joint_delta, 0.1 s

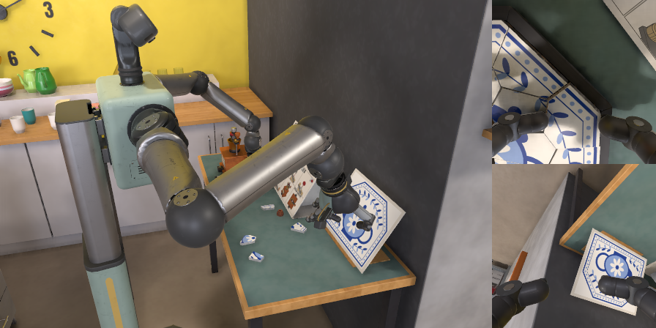R joints 115 98 -98 117 -78 3 -9, 466 -482 342, 45 14 -88, -47 88 -10, 41, tips 0 -30 130, 23 100 132, 0 28 131, -23 102 129. L joints 85 39 -123 80 -52 -4 -103, 566 321 23, 8 7 -99, 55 -83 -2, 42, tips 0 30 130, 23 -104 128, 0 -29 131, -23 -103 129. Torso joints 831. Base. Camera -64 -1133 903, 33 83 -44, 92 -38 -3

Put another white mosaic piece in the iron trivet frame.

R500500500500500500500499t500500500i500503497m500500500r500500500 L500500500500501500500499t500501500i500500500m500499500r500499500 B500500500
